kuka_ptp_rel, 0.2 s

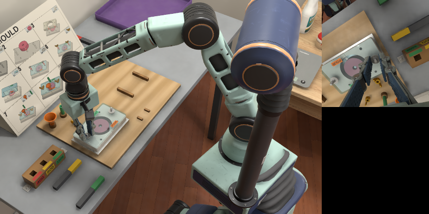R joints -29 24 18 94 -8 64 51, 393 343 82, 0 0 -100, 3 100 0, 20. Torso joints 235. Base. Camera -338 754 1124, 46 -47 -75, -71 -71 1

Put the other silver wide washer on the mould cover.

PTP_REL {A1 -0.05, A2 0.26, A3 -0.06, A4 0.43, A5 -0.10, A6 -0.68, A7 0.09}
GRIP(8.6)
